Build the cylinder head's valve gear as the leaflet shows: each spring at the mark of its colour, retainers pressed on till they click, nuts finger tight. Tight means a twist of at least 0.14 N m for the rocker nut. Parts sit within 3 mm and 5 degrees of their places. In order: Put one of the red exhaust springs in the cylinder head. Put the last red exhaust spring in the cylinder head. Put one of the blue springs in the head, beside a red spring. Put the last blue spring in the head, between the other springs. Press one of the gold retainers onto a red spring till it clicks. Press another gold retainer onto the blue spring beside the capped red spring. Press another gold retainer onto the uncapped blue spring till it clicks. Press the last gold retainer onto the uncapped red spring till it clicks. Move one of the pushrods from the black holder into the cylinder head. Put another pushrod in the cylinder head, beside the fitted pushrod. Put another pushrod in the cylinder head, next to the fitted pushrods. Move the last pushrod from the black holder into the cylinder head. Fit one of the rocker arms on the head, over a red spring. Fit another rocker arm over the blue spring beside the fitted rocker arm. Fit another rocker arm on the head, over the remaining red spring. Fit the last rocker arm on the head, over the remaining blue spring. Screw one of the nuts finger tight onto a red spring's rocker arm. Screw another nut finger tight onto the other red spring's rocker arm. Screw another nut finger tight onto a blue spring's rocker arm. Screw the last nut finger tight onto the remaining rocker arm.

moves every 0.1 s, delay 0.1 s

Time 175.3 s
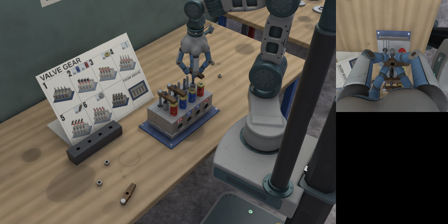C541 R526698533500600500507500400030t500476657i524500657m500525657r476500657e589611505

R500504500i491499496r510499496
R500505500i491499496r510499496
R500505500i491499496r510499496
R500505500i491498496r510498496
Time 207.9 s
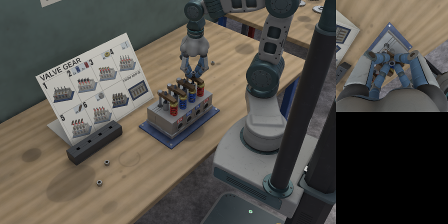C541 R526698533500600500567500426019t500481658i519500657m500519658r481500658e588612504

R500500500500542500500t500501500i496500500m500499500r505500500
R500500500500552500500i498500501r505500500
R500500500500556500500t500504498i495500498m500494497r506500497e500500501
R500501500500558500500t500508496i489500494m500488494r511500494
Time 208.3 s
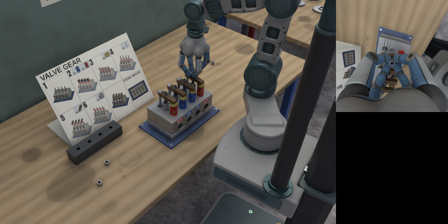C541 R526698533500600500508500400017t500482658i518500658m500518658r483500659e588612503

R501501500500558500500t500511494i483500490m500483491r515500490
R500500500499558500500t500510495i485500491m500485492
R500500500499557500500
R500499500500557500500i486500492r515500492
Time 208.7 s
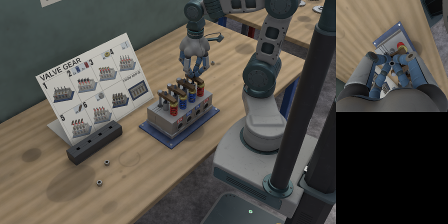C541 R526699533500600500428500430012t500484657i517500657m500516657r484500657e587612502

R500499500500558500500
R500500500500558500500
R500499500500558500500
R500499500500557500500
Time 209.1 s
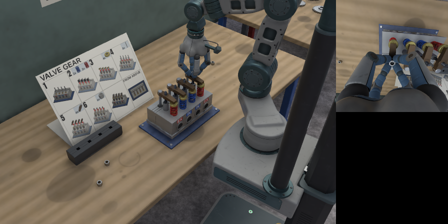C541 R526699533500600500400500499012t500484657i517500657m500516657r484500657e587612501

R500499500499557500500e497500497
R500499500499558500500
R500500500500558500500
R499500500500558500500
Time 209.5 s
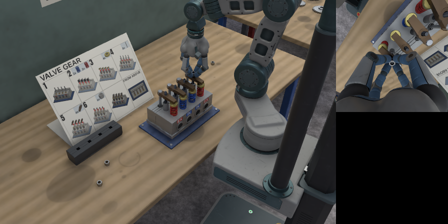C541 R526699533500600500434500575012t500484657i517500657m500516657r484500657e586612499

R499499500500557500500
R500499500500557500500
R500499500500558500500e496502493
R499499500500558500500
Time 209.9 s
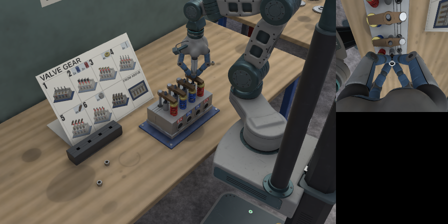C541 R526699533500600500515500599012t500484657i517500657m500516657r484500657e584613495

R500499500500557500500
R500500500500557500500
R500500501500558500500
R500499501500558500500e491502489
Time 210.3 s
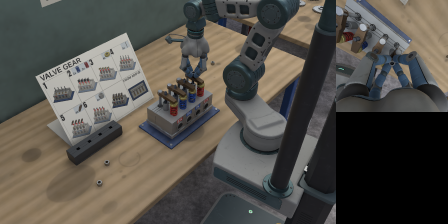C541 R526699533500600499590500543012t500484657i517500657m500516657r484500657e579614489

R500499500500558500500
R500500500500556499500
R500500500500548499500
R500499500501537500500e487501487
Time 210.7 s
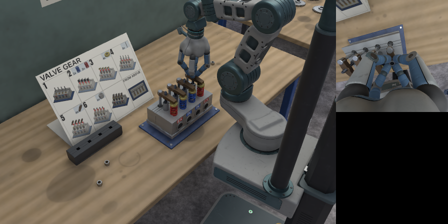C541 R526699533500600499592500461012t500484657i517500657m500516657r484500657e575615484

R500499500501520500500
hold
R500499501500501500500
R500499500500500500500
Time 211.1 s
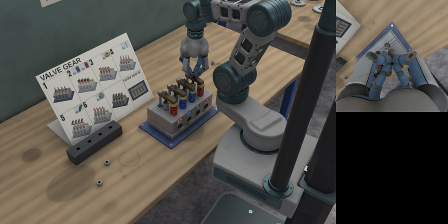C541 R526699533500600500579500439012t500484657i517500657m500516657r484500657e573615481

Rt500507497i489500494m500490495r511500494
R500499500500496500500t500502499i496500498m500496498r504500498e497501498
R500499500500492500500t500499500i501500500m500501500r499500500e496501497
R500500500500483500500t500497500i503500500m500503500r497500500
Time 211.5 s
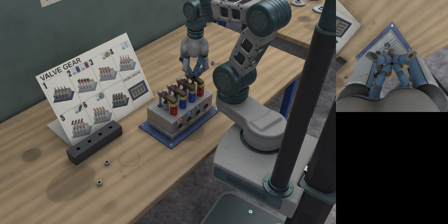C541 R526699533500600500580500440013t500484657i517500657m500516657r484500657e572615481

R500500501500472500500t500496500i504500500m500504500r496500500
R501500501500461500500
R500500500500452500500i501500500
R500500499500447500500t500499500m500501500r498500500e514499514
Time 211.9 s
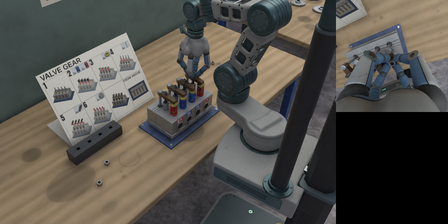C541 R526699533500600500597500476021t500480657i521500657m500520657r480500657e574615482

R500500500500444500500t500499500i501500500m500501500
R501500501500443500500t500499500m500501500
R500500500500443500500t500499500m500501500
R500500500500442500500
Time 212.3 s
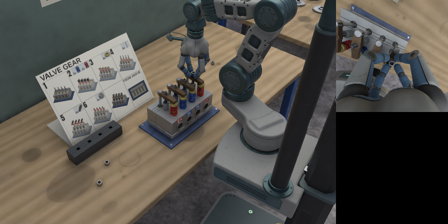C541 R526699533500600500583500555023t500479657i521500657m500521657r479500657e579614488

R500500500499442500500
R500499500499443500500
R500499500500443500500e509498513
R500500500500442500500
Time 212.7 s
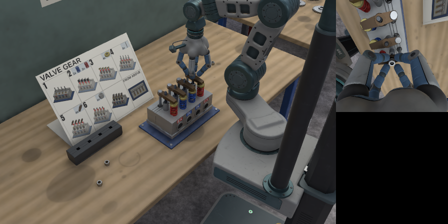C541 R526699533500600500511500599024t500478657i522500657m500522657r478500657e582614493

R500500500500442500500
R500500500500443500500
R500500500500443500500
R500500500499443500500
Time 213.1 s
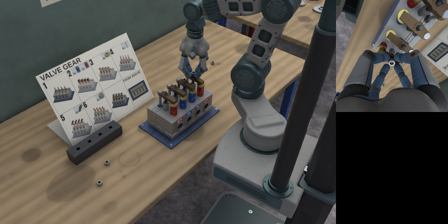C541 R526699533500600500424500565025t500478657i522500657m500522657r478500657e586613498

R500500500499442500500
R500500500500442500500
R500500500500443500500
R500500500500443500500
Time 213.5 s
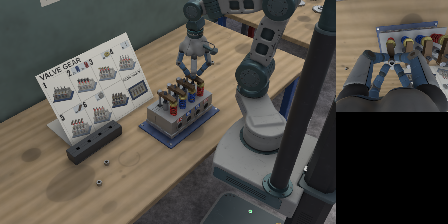C541 R526699533500600500400500494025t500478657i522500657m500522657r478500657e586612500

R500500500500442500500
R500499500500442501500
R500500500500443501500
R500500500500443500500
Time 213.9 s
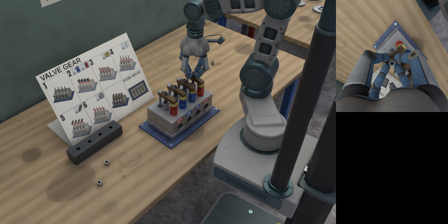C541 R526699533500600500440500420025t500478657i522500657m500522657r478500657e587612502

R500500500501443500500
R500500500501442500500
R500500500500443500500
R500500500500450500500
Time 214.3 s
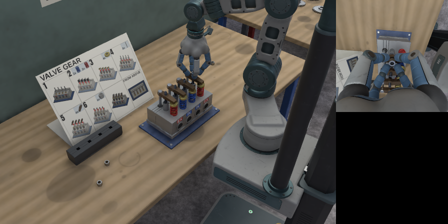C541 R526699533500600500532500405025t500478657i522500657m500522657r478500657e588612504

R500500500500460500500
R500500500500476500500
hold
hold
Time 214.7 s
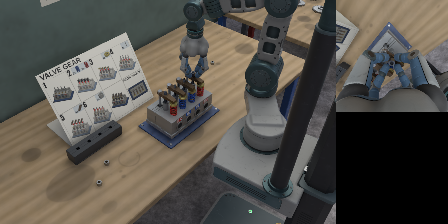C541 R526699533500600500573500431025t500478657i522500657m500522657r478500657e588612504

hold
hold
R500500500500503500500t500503500i497500500m500497500r503500500
R500500500500508500500t500505500i496500500m500495500r504500500
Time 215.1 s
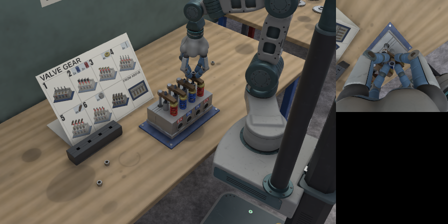C541 R526699533500600500573500432024t500478657i522500657m500522657r478500657e588612504

R500500500500517500500r504500500
R500500500500528500500t500505500i496500500m500495500r504500500
R500500500500541500500t500505500i496500500m500495500r500500501
R500500500500552500500t500499500i496500500m500499500r499500500
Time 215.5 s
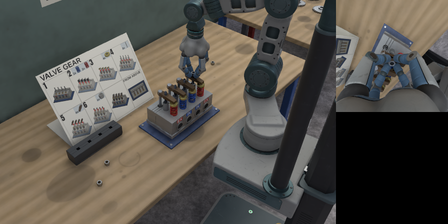C541 R526699533500600500538500408015t500484658i518500657m500517658r482500658e588612503

R500500500500557500500t500502499i497500499m500496498r504500499e500500500
R500500500500558500500t500506496i492500495m500490494r510500495
R500500500500558500500t500511495i487500493m500484492r515500493
R499500500500557500500t500511494i486500492m500483491r515500492
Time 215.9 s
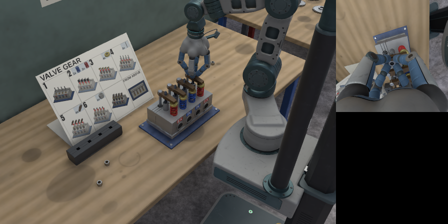C541 R526699533500600500465500407014t500484657i516500657m500517658r483500657e588612503

R500499500500557500500t500510495i487500493
R500499500500558500500
R499499500500558500500
R499499500500558500500r513500493
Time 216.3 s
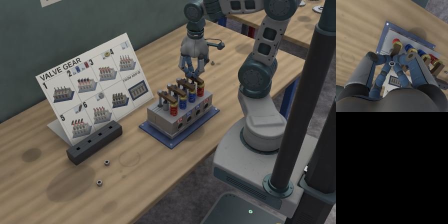C541 R526699533500600500406500467013t500485657i516500657m500516657r484500657e587612501

R500499500499557500500e498500497
R500499500499557500500
R500499500500558500500
R500499500500558500500
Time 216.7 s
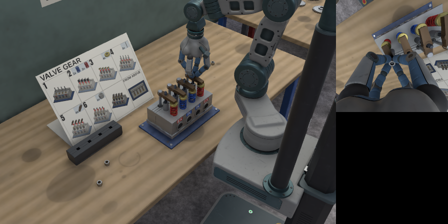C541 R526699533500600500420500560013t500485657i516500657m500516657r484500657e585613498

R500499501500557500500
R500499500500557500500
R500499500500558500500
R500499501500558500500e495501493
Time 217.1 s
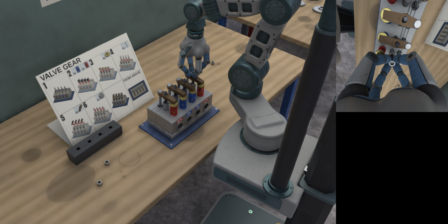C541 R526699533500600500482500598013t500484657i516500657m500516657r484500657e584613495

R500499501500558500500
R500499500500558500500
R500499500500558500500
R500499500500557500500
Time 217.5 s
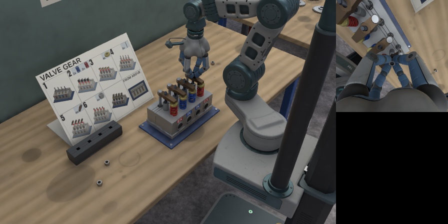C541 R526699533500600500564500577013t500485657i516500657m500516657r484500657e581614491

R500499500500557500500
R500499500500557500500e491502489
R500499500500558499500
R500499500500556499500
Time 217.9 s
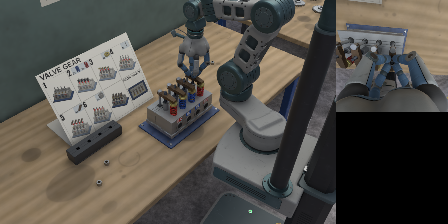C541 R526699533500600499599500490013t500484657i516500657m500516657r484500657e575615485

R500499500501548500500
R500499500501537500500e487501486
R500499500500521500500
hold
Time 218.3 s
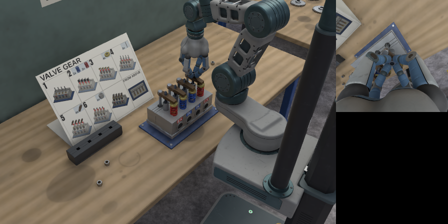C541 R526699533500600500580500440013t500485657i516500657m500516657r484500657e571615480

hold
hold
hold
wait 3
R500499499500497500500t500505498i493500497m500492496r506500497e498500497
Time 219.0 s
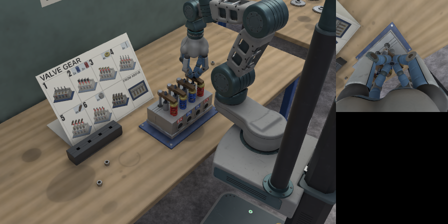C541 R526699533500600500579500438013t500485657i516500657m500516657r484500657e570615479

R500499499500492500500t500499500i501500500m500501500r501500500e496500496
R500499499500483500500t500498500i502500500m500502500r498500500
R500499499500472500500t500496500i504500500m500504500r496500500
R501499500500461500500
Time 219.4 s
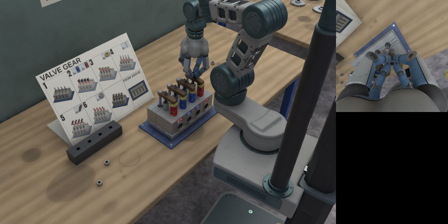C541 R526699533500600500586500449016t500483657i518500657m500518658r483500657e569615479

R501500501500452500500t500497500m500503500r497500500
R500500500500447500500m500502500e515500515
R500500500500444500500t500498500i501500500
R501500500500443500500m500501500r499500500
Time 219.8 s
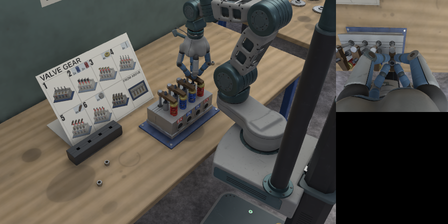C541 R526699533500600500599500515023t500480657i521500657m500521658r479500657e575615483

R500500500500442500500r499500500
R499499500500442500500i501500500
R500499501499443500500
R500500500499443500500
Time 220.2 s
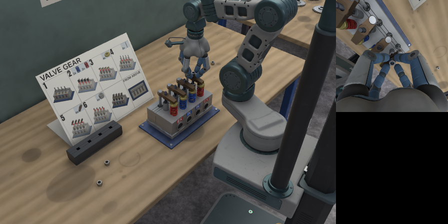C541 R526699533500600500552499586025t500478657i521500657m500522658r479500657e580614489

R500501500500443500500e510497514
R500500500500443501500
R501499500500442500500
R500500500500442500500
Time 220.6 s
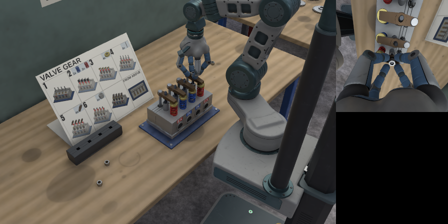C541 R526699533500600500469500595025t500478657i522500657m500522658r478500657e583613494

R500500500500443500500
R500500500500443500500
R500500500500442500500
R500500500500442500500
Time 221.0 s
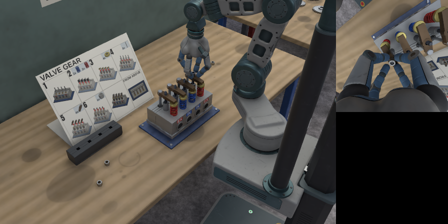C541 R526699533500600500407500537025t500478657i522500657m500522658r478500657e586613498

R500499500500443500500
R500500500500443500500
R500500500500443500500
R500500500500443500500
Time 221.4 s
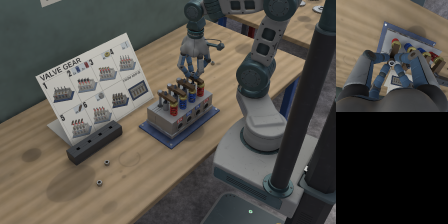C541 R526699533500600500417500444025t500478657i522500657m500522658r478500657e587612501

R500500500500442500500
R499500500500442500500
R500500500500443500500
R500500500500443500500
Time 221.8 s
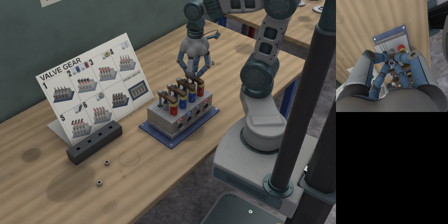C541 R526699533500600499490499401025t500478657i522500657m500522658r478500657e587612503

R500499500500443501500
R500500500500450501500
R500500500501460500500
R500500500501476500500
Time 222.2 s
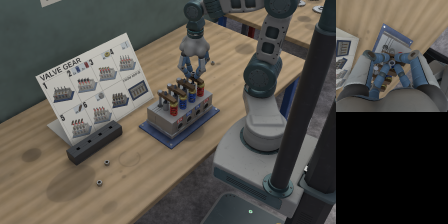C541 R526699533500600500563500422025t500478657i522500657m500522658r478500657e588612504

R500500500500491500500
hold
hold
hold
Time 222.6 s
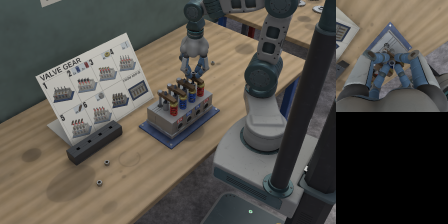C541 R526699533500600500574500432025t500478657i522500657m500522658r478500657e588611504

hold
hold
hold
R500501500
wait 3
R500500500500503500500t500504500i496500500m500494500r504500500
